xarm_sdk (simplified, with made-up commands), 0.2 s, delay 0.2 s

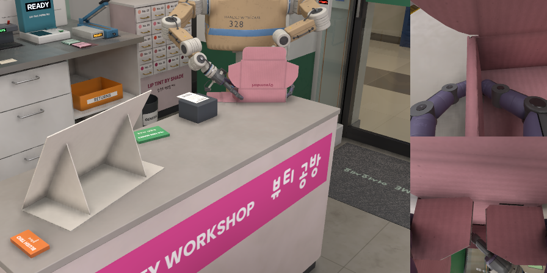R 502 -92 27, 3 80 -60, -100 2 -2, 126, tips 0 -78 144, 0 79 144. L 542 105 21, 78 0 -62, -5 -100 -6, 4, tips 0 9 143, 0 -11 144. Base. Camera 2619 -376 775, -91 6 -41, 6 100 0
right.set_servo_cartesian([502.4, -92.2, 27.1, -178.1, 52.9, -89.7])
right.set_gripper_position(850)
right.move_thumb(0.0, -78.4, 143.9)
right.move_index(0.0, 78.5, 143.9)
left.set_servo_cartesian([542.5, 104.9, 20.8, -174.4, -51.1, -7.1])
left.set_gripper_position(26)
left.move_thumb(0.0, 9.3, 142.6)
left.move_index(0.0, -11.2, 143.8)
base.move(0.0, 0.0, 0.0)

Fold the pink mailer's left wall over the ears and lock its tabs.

right.set_servo_cartesian([502.9, -91.1, 27.5, -178.1, 52.9, -89.6])
right.set_gripper_position(787)
right.move_thumb(0.0, -55.5, 151.3)
right.move_index(0.0, 43.9, 152.5)
left.set_servo_cartesian([541.6, 103.3, 9.1, -172.6, -51.8, -8.3])
left.set_gripper_position(66)
left.move_thumb(0.0, 12.2, 142.6)
left.move_index(0.0, -14.2, 143.8)
base.move(0.0, 0.2, 0.0)
